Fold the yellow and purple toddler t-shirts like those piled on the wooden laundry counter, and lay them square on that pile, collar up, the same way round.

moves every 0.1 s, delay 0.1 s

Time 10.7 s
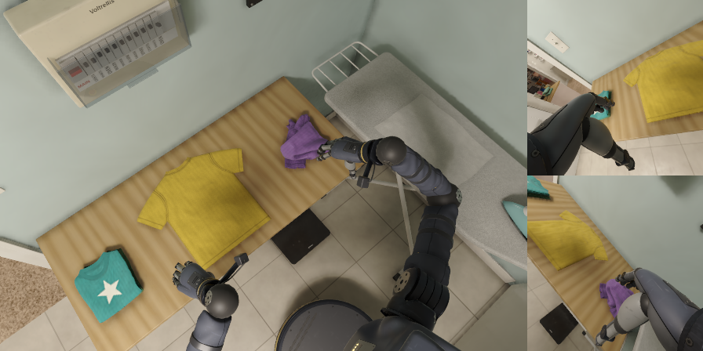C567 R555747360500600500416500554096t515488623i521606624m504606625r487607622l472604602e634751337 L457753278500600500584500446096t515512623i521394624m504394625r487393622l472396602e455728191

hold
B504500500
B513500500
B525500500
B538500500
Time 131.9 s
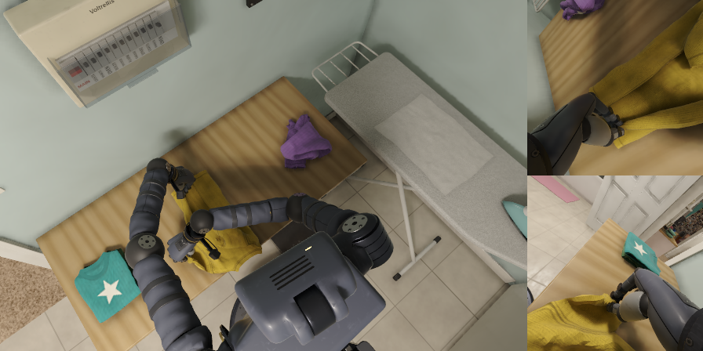C567 R434806302498600498417498444000t515538625i521550626m508549626r487547622l472548610e530771335 L424809362471593477428463442000t517463625i521449626m508451627r488453622l473451609e426722290

R513480509496500506500
R515483509496500507500
R516484510496500507500
R518486511495500506500
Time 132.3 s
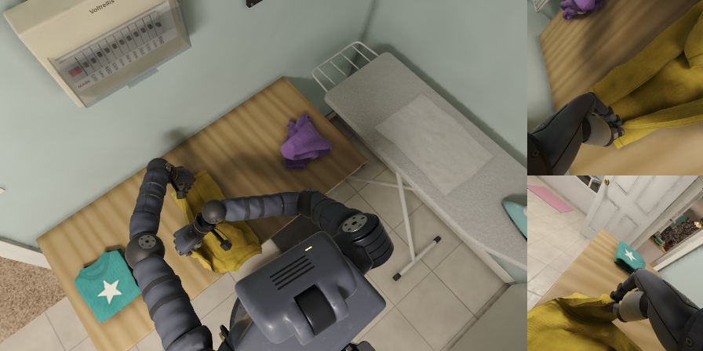C567 R439797306489599493418486445000t515538625i521550626m508549626r487547622l472548610e539772339 L424809362471593477428463442000t517463625i521449626m508451627r488453622l473451609e426722290

R519488513495500506500
R520492513495500507500
R520493513495500507500
R520495514495500507500
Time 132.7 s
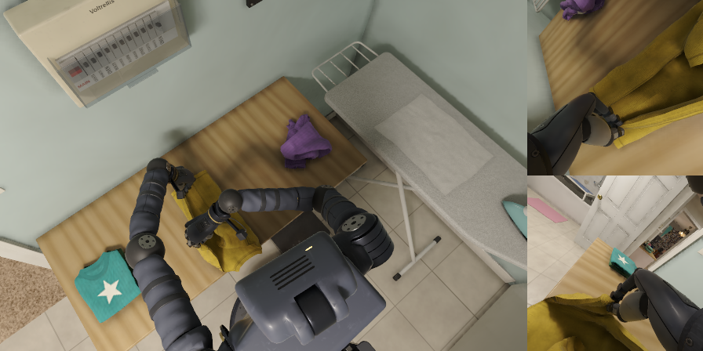C567 R447792311479597486420474446000t515538625i521550626m508549626r487547622l472548610e551772342 L424809362471593477428463442000t517463625i521449626m508451627r488453622l473451609e426722290

R520498514496500507500
R521503513496501506500
R521506513495501506500
R520509513495501507500
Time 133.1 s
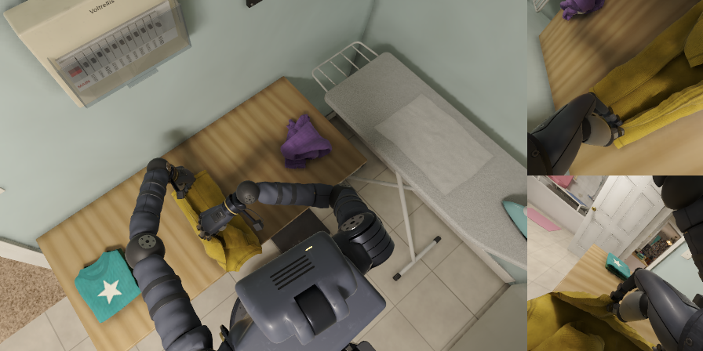C567 R456791316469593480423463449000t515538625i521550626m508549626r487547622l472548610e565772343 L424809362471593477428463442000t517463625i521449626m508451627r488453622l473451609e426722290

R519512512496502507500
R519514511496502506500
R518514511496502506500
R517515511496502506500
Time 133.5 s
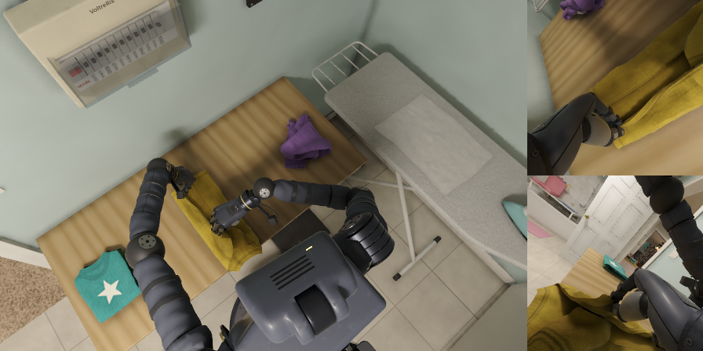C567 R464795322459588475426452454000t515538625i521550626m508549626r487547622l472548610e578771340 L424809362471593477428463442000t517463625i521449626m508451627r488453622l473451609e426722290

R517517510497503505500
R516518509497503505500
R514518508498503504500
R508512505499502502500
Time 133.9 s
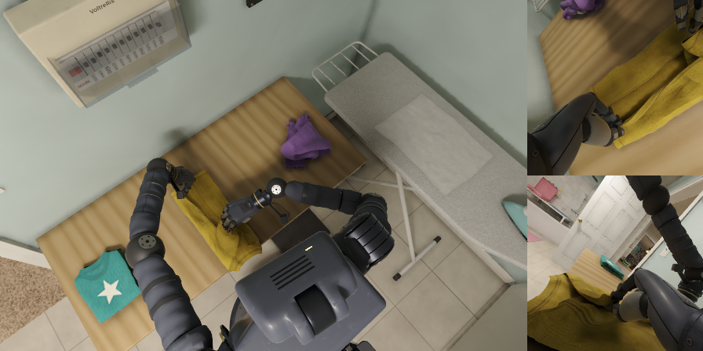C567 R471802326451582472428443459000t515537625i521550626m508549626r487547622l472548610e587772335 L424809362471593477428463442000t517463625i521449626m508451627r488453622l473451609e426722290

hold
hold
R500500499500499500500
hold
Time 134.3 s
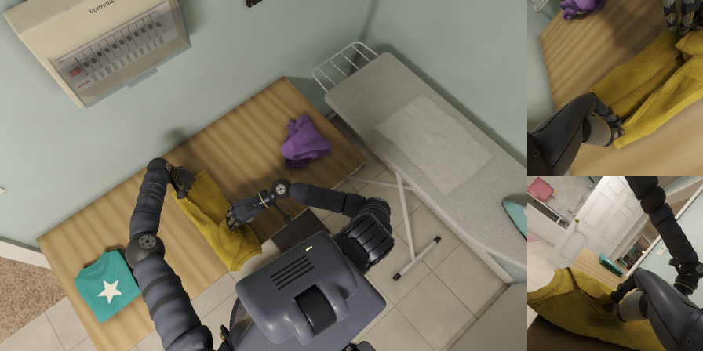C567 R473805327449581472429442461000t515537625i521550626m508549626r487547622l472548610e589772332 L424809362471593477428463442000t517463625i521449626m508451627r488453622l473451609e426722290

hold
R497500498
R495501496
R494501496
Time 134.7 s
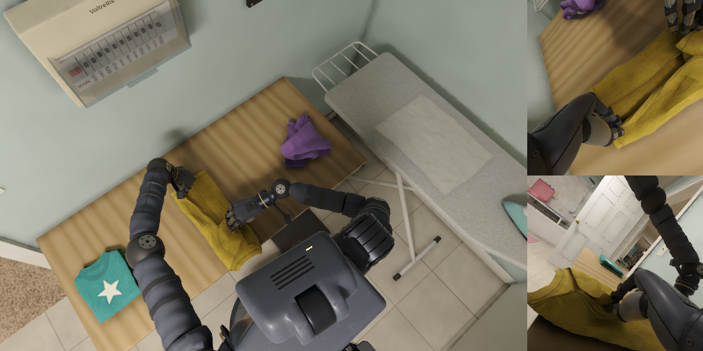C567 R472805327449581472429441461000t515537625i521550626m508549626r487547622l472548610e588773332 L424809362471593477428463442000t517463625i521449626m508451627r488453622l473451609e426722290

R495501496
R497500497
hold
hold
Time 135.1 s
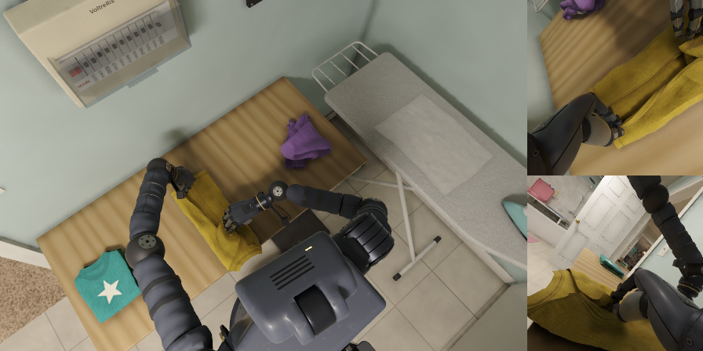C567 R470806325449581472429441461000t515537625i521550626m508549626r487547622l472548610e586773332 L424809362471593477428463442000t517463625i521449626m508451627r488453622l473451609e426722290

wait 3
R500500500 Li498520491
R500499500t503531485i498484493m497492495r500503500l499503500 Lt502469485i498516493m497508495r500497500l499497500
R500498500t501511495i500501499m497504498r500511501l498512501 L500499500t500489495i500500499m497497498r499486502l498492501e498504498
R500497500t500487500i500519501m498520501r499522502l499523501 L501498500t499512499i500483500m498482500r499478501l498477501
R501497501t500479500i499521500m499523501r500521500l500522500 L502497501t498519500i499479500m498477499r500478500l500478500
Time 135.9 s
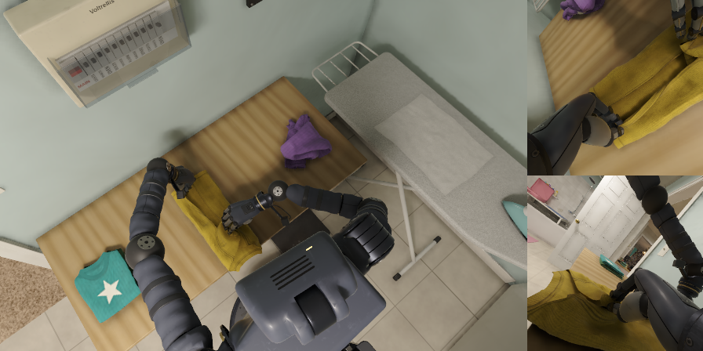C567 R471805325449581472429442461000t514540624i523552626m505552625r487554622l471556610e587773332 L424809362471593477428463442000t517461624i522446626m506448626r487445623l471445610e426723290

R502496501t501477501i498522499m499517500l501513499 L502496502t498524500i499481499m498480499r501485499
R503495502t500489500i499511499m499510499r501508498l502507499 L503496502t499513500i500489499m499489499r501492499l502492499
R503495502m499504499l501505499 L503496502t500504500i500497499m500496500
R503495503i501500500r500503500 L503495502e500501500
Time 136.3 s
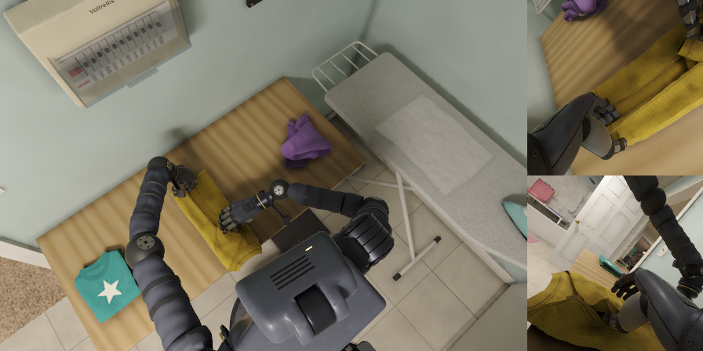C567 R471803326449581472429441461040t515519624i521575625m504573625r488573622l472574610e587773333 L425807362471593477428463442042t515482624i521425625m504426625r488426622l472425610e426722290

R503494503i500499500 L502494502t500498500e499501499
R504492502 L502492501t500499500e497499498
R504488502 L501488500e495494499
R503486504500501500500 L500485500500499500500
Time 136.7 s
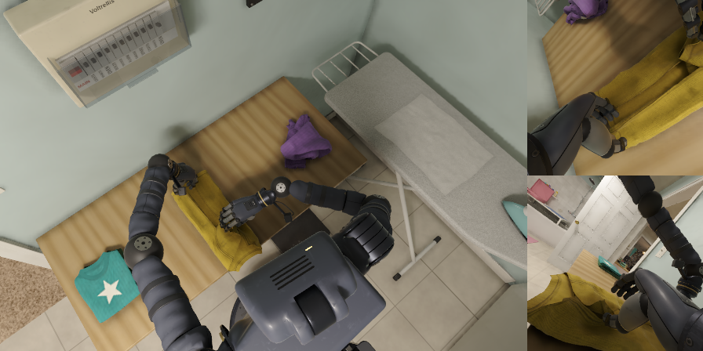C567 R473800327449581472429442461040t515519624i521574625m504574625r487575622l472577609e589771334 L426804363471593477428463442041t515481624i521425625m504425625r488425622l473424610e425722290

R500486513500505497500 L496487498501494498500
R496488522500509494500 L492490497503489496500
R494489526500510492500 L490492496503487495500
R493490526501511492500 L491492496503487495500
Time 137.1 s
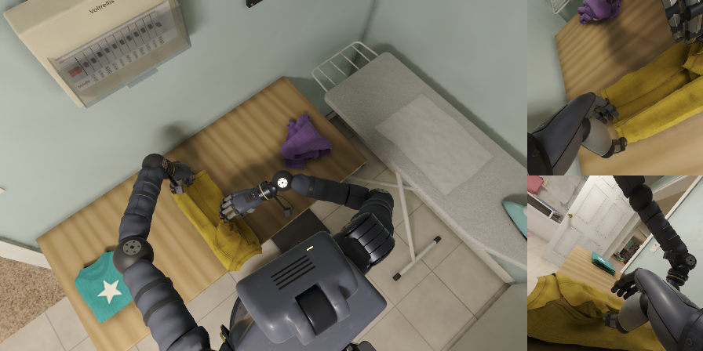C567 R473795334451584476422446467040t515519624i521574625m504574625r487575622l472577609e590768338 L425799362476594476433467433041t515481624i521425625m504425625r488425622l473424610e420719287

R493491525501511492500 L492492497503487496500
R493492524500511492500 L492493497503487496500
R492493523500511492500 L493495497503487495500
R490495522501511493500 L493496498503486495500e488493487
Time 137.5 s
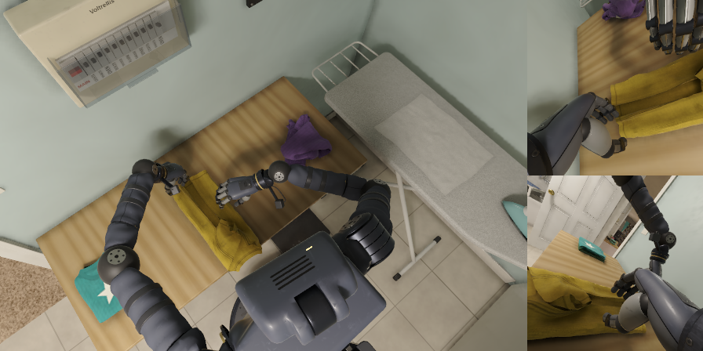C567 R470791345459590484412456480040t515519624i521574625m504574625r487575622l472577609e588764344 L421796361487597477446474420041t515481624i521425625m504425625r488425622l473424610e413716281

R487496521501511493500 L494497498504486496500
R486497520500511492500 L496497499503487496500
R486499519499511492500 L497498500503487496500
R485500518498511493500 L497499501503486497500
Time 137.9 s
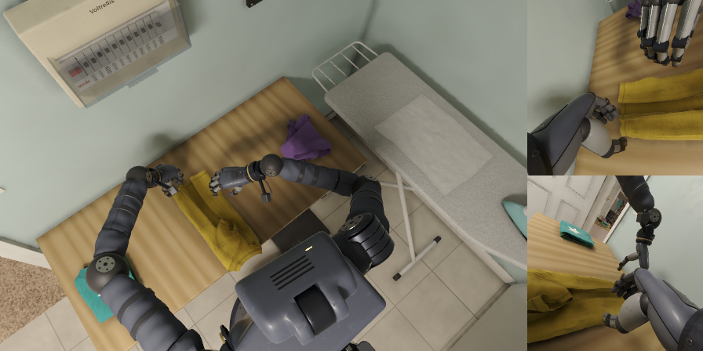C567 R464790355467594490406467495040t515519624i521574625m504574625r487575622l472577609e581764348 L420795361498598480462481410041t515481624i521425625m504425625r488425622l473424610e408714276

R484501518497511493500 L498500500503486498500
R484501518497511493500 L499500500503486498500
R484502518497511493500 L499501501502486498500
R484503518497511493500 L499501501502486499500e500487502
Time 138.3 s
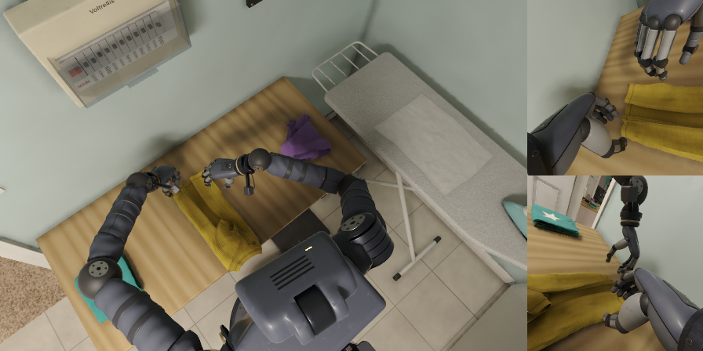C567 R458791363476597491403477512040t515519624i521574625m504574625r487575622l472577609e570766350 L419795361505599485481486403041t515481624i521425625m504425625r488425622l473424610e406712273

R484504518498511493500 L498501501503486499500
R485505517498511493500 L499501501503486499500
R484506517497511493500 L499503501502486498500
R483506517497511493500 L500503502502486498500e500495502
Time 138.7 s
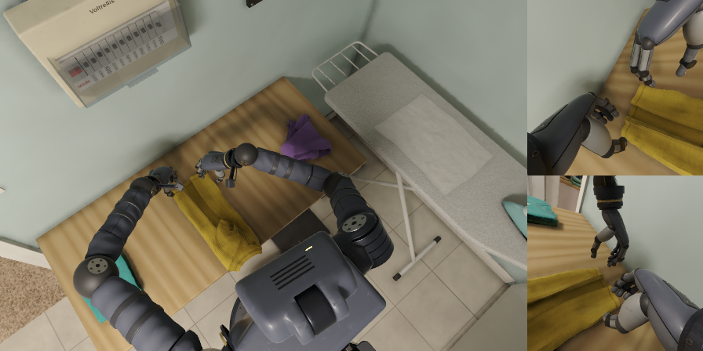C567 R451793370485598489405489529040t515519624i521574625m504574625r487575622l472577609e559765351 L419796362510599490502490401041t515481624i521425625m504425625r488425622l473424610e405706273

R483507517498511493500 L500504502502486499500e500499500
R483509517498511493500 L500504502502486499500e499500500
R483510517497511493500 L501505502503486498500e499503500
R484510515497510494500 L501506502503487498500
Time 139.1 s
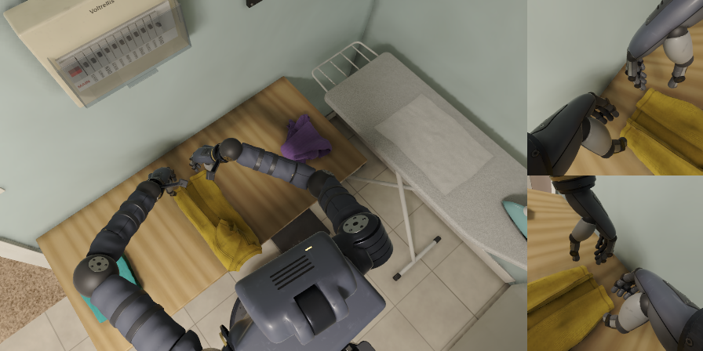C567 R444796378494599487411500545040t515519624i521574625m504574625r487575622l472577609e546764352 L419797363513599496522493403041t515481624i521425625m504425625r488425622l473424610e406705274

R490507509499507496500e485496500 L501504501501491499500e499506498
Re494496499
hold
hold
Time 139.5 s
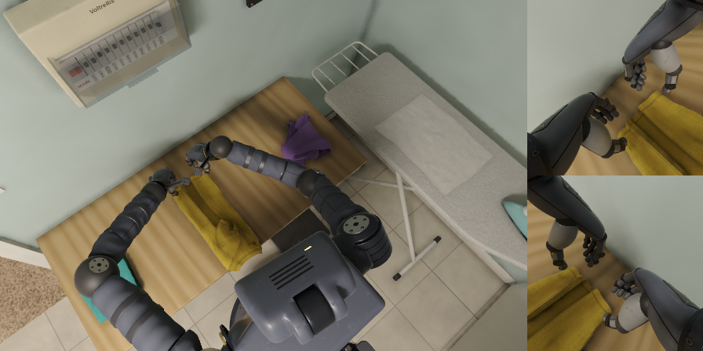C567 R441799381498599485415506552040t515519624i521574625m504574625r487575622l472577609e538762352 L419799364515599499532495406041t515481624i521425625m504425625r488425622l473424610e406707274

hold
L499500500
R499503501 L499503501e499507498
R497508501 L498509502e499516497
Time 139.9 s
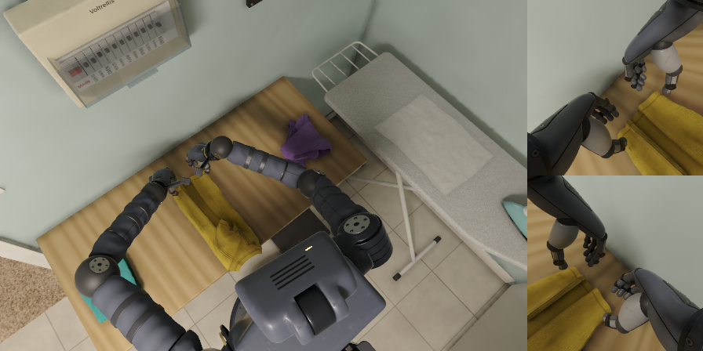C567 R441799381497599485415505552040t515519624i521574625m504574625r487575622l472577609e539762352 L419799364515599499532495405041t515481624i521425625m504425625r488425622l473424610e406707274

R496513501 L498514502e501519500
R497515501 L499515502e503514502
R498515501 L500515502
R499515500 L500515501
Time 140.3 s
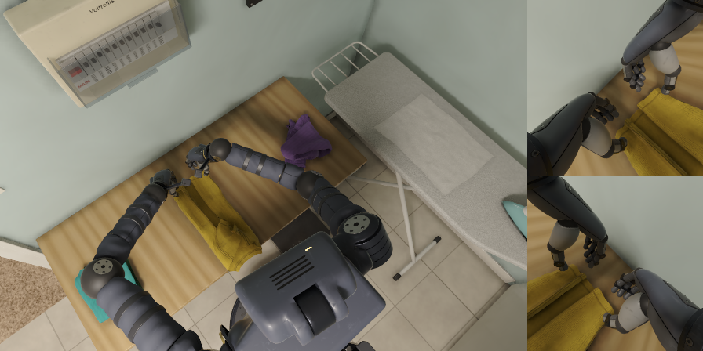C567 R439805382497599485415505552040t515519624i521574625m504574625r487575622l472577609e537762351 L418805364515599499532494406041t515481624i521425625m504425625r488425622l473424610e406714274

R500515500 L500515500
R500515500 L499514500
R500512499 L500511500
R500506499
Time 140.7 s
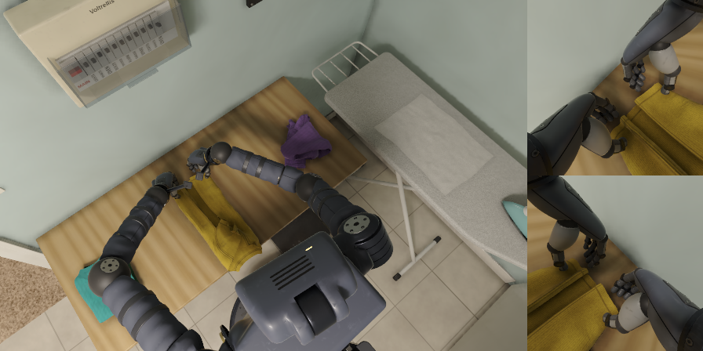C567 R439811382497599485415505552040t515519624i521574625m504574625r487575622l472577609e537763349 L418811365515599499532494406041t515481624i521425625m504425625r488425622l473424610e408718275

L501502500
Rt500501500
Rm501500501
hold
R501502499t500506500i500495500m500496500r500495500l500495500 L501502499t500495500i500504500m500504501r500506500l500503500
R502502498m500495500 L502503498
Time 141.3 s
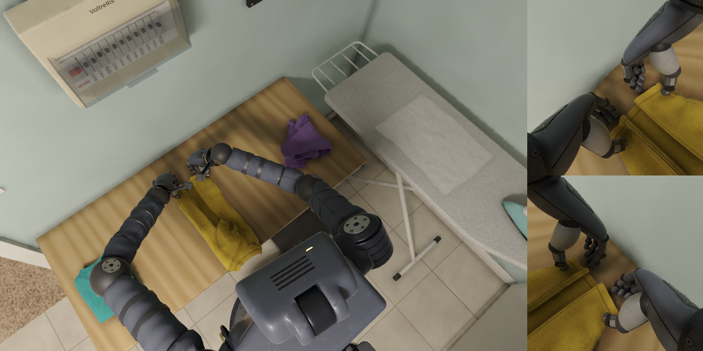C567 R439811382497599486415505552040t515519625i521574625m504574625r487575622l472577609e537764349 L418811365515599500532495406040t515481624i521425625m504426625r488425622l473424610e408719275

R502503498i500495500r500495500l500495500 L502503497t500495500i500504500r500506500l500503500
R503504498t500505500i500495500m500496500r500494500l500495500 L503504496t500496500i500504500m500505500r500506500l500504500
R503504497t500505500i500495500m500496501r500495500l500495500 L503505496t500496500i500504500m500505500r500506500l500504500
R503504497i500495500r500494500l500495500 L503505496t500496500i500504500m500505500r500506500l500504500
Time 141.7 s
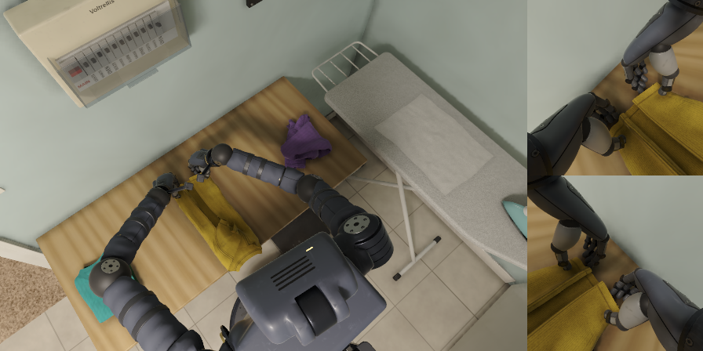C567 R440812381497599486415505552029t515525625i521568625m504569625r487569622l472571609e537764348 L419811364514599500532495405031t515476624i521430625m504430625r488433622l473427610e408719274

R503504497t500505500i500495500m500496501r500494500l500495500 L503504496t501496500i500504500m500504500r500506500l500505500
R503504497t500505500i500495500m500495500r500494500l500495500 L503504496t501496500i500504500m500504500r500506500l500505500
R503504497t500505500i500495500m500495500r500494500l501495500 L503504496t501497500i500504500m500504500r500506500l500506500
R503504497t500505500i500495500m500495500r500494500l501495500 L503504496t501497500i500505500m500504500r500506500l500506500
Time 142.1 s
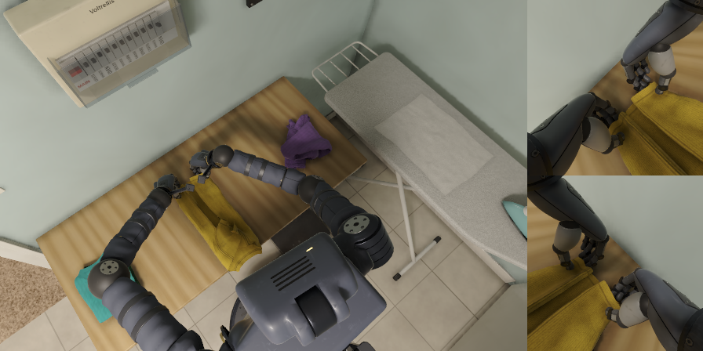C567 R441811380497599486415505552017t515531625i521562625m504564625r487561622l472565609e539765348 L420811363514599500532495405020t514470624i521435625m504436625r488440622l472434610e407719274

R503504497t501505500i500495500m500495500r500494500l500495500 L502504496t501498501i500505500m500504501r500506500l500506500
R503504497t501505500i500494500m500495500r500494500l500495500 L502504497t501498501i500505500m500504501r500506499l500506500
Rt501505500i500494500m500495500r500494500l500495500 L502504497t501498501i500505500m500504501r500506499l500506500
R501504498t501505500i500493499m500495500r500494500l500495500 Lt501496500i500505500m500505500r500505500l500506500
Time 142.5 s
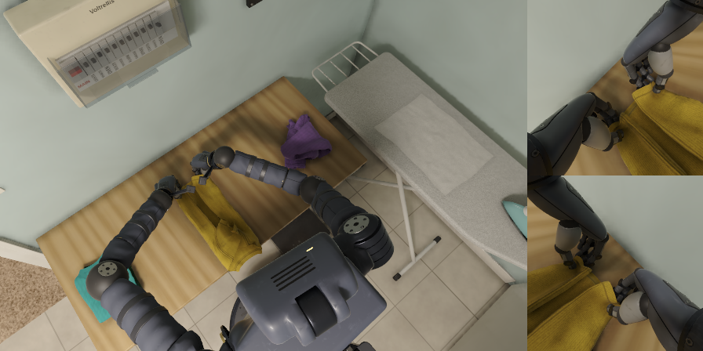C567 R442812379497599486415505552005t514537624i521556626m504558625r487554622l472558609e540766348 L421811362515599500532495405010t514466624i521440625m504441625r488448622l472441610e407719273

R501504499t501505500i500493499m500495500r500495499l500495500 Lt501496500i500506500m500505500l500506499
Rt501504500i500492498m500494500l500495500 Lt501496500i500506500m500505500r500502500l500506499
Rt501502499m500494499l500495500 Lt501495500i500507499m500505500
Ri500496499m500493499 Lt501497500i500508498m500506499
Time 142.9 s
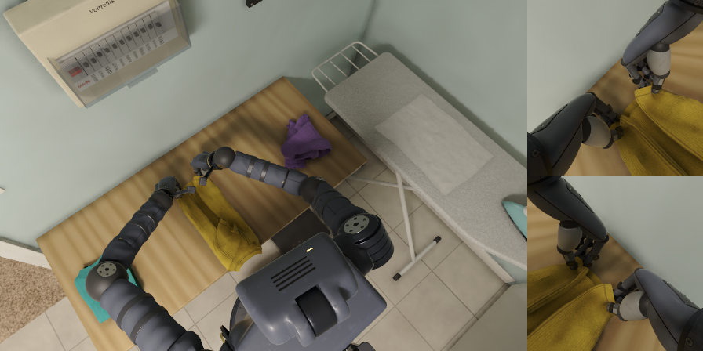C567 R442811378497599486415505552001t515538626i521553626m504555626r487547621l472552609e540766348 L421811361515599500532495405003t514463625i521445626m504446626r488452622l472449609e406719273

Rt501511497i499494498m500496498 Lt501499499m500507499
Rt502524491i498487495m501494496 Lt501490497m500503498
Rt504536484i497481492m501492495 Lt503477492i499513495m500506497
Rt505539481i498479490m501490494 Lt504465485i498518492m501508495
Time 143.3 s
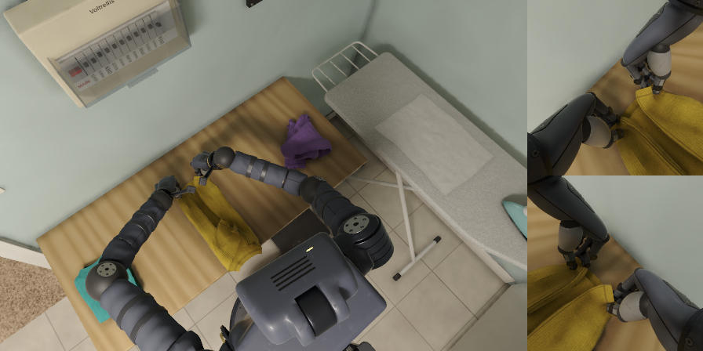C567 R442811378497599486415505552000t515537625i521551626m504552626r487547621l472549609e540766348 L421811362515599500532495405001t515465625i521448626m504449626r487453622l472451609e406719273

Rt505538481 Lt505463482i497521490m501510494
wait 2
Ri498478490m501489495
hold
R500503501 L500504500t505464482m501511494
R501494500501500501500 L501495499501500501500e497493497
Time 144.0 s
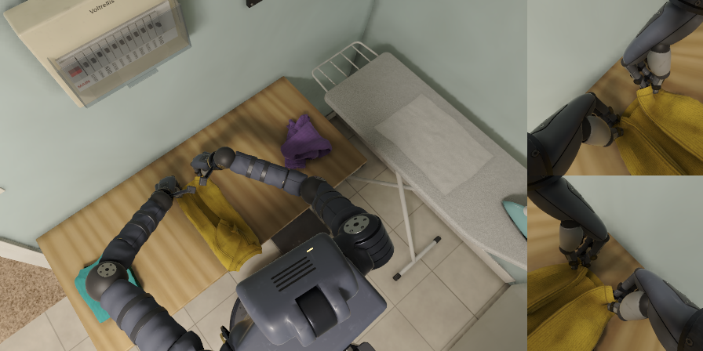C567 R442811378497599486415505552000t514540625i521552626m503553626r487547621l472549609e540766348 L421811361515599500532495405000t515462625i522447626m504448626r487453622l472451609e406719273

R502483499502500502500 L502483497503500502500e492488493
R504474496504500503500t505534483 L503474496504500503500t504465483e490484490
R506471493504500503500t504527489i498483493m501492496 L505471493504500503500t503473488i497517493m500509496e489487487
R507472491504500503500t503518493i499487495m501495497 L507472491504500503500t502481493i498512495m499506497e490487487
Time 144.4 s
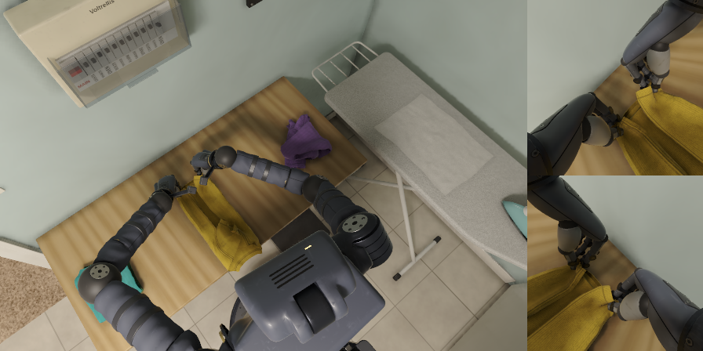C567 R443805378494599489414501552000t514540625i521552626m503552626r487547621l472549609e543766349 L422806361512599503532499405000t515462625i522447626m505448626r487453622l472451609e404715270

R508474490504500503500 L508474490503500503500e490489485
R509476489503500503500t502519493m501494497 L509476489503500503500e491490486
R511478487503500502500 L511478486503500503500
R512478485503500503500 L513478485504500503500m501505498
